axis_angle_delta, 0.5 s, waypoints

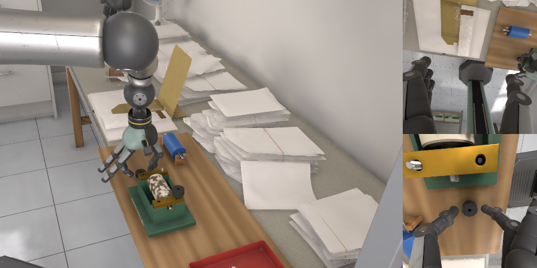R 491 -162 45, -1 -1 -100, -100 6 1, 39, tips 0 -29 145, 23 102 129, 0 28 147, -23 102 130. L 544 134 320, 0 0 -100, 0 -100 0, 126, tips 0 76 145, 23 -74 147, 0 -74 147, -23 -74 147. Base. Camera 174 -1005 726, 43 73 -53, 88 -48 6

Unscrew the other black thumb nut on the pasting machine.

right position: 0.1 -0.7 7.7; rotation: -0.01 -0.03 -1.00 11.5; thumb: 0.0 0.0 0.0; index: 0.0 -0.1 0.0; middle: 0.0 0.0 0.0; ring: 0.0 0.1 -0.1
left position: 0.0 0.0 0.0
base: 0.0 0.0 0.0
